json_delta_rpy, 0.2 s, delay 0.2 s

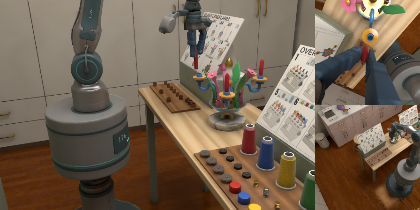R 422 217 1030, 2 -2 -100, -59 -81 0, 14. Base. Camera 735 -1112 1330, -32 88 -36, 94 33 -5

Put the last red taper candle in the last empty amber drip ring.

{"arm": {"position": {"x": 8.9, "y": -11.6, "z": -2.7}, "rotation": {"roll": -0.6, "pitch": 0.0, "yaw": 0.0}, "grip": 0.09}}
